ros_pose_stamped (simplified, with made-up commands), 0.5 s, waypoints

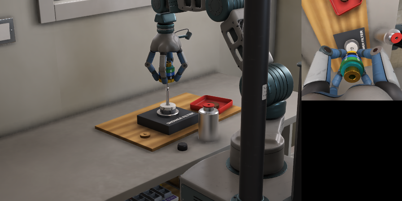R 596 -151 190, 0 0 -100, -61 79 0, 48, tips 0 -34 156, 34 0 156, 0 34 157, -34 0 157. Base. Camera -704 939 702, 74 -58 -33, -62 -78 -3
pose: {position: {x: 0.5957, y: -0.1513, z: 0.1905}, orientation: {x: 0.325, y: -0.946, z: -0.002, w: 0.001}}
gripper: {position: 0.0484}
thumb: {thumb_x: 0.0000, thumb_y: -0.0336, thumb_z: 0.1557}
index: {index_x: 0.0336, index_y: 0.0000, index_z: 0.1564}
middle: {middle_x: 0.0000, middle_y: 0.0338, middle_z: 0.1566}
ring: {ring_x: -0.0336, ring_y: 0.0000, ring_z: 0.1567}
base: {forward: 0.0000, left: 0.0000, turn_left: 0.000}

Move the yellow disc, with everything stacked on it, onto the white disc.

pose: {position: {x: 0.5951, y: -0.1515, z: 0.1330}, orientation: {x: 0.324, y: -0.946, z: -0.002, w: 0.001}}
gripper: {position: 0.0336}
thumb: {thumb_x: 0.0000, thumb_y: -0.0231, thumb_z: 0.1519}
index: {index_x: 0.0140, index_y: -0.0005, index_z: 0.1486}
middle: {middle_x: 0.0000, middle_y: 0.0144, middle_z: 0.1485}
ring: {ring_x: -0.0134, ring_y: 0.0000, ring_z: 0.1485}
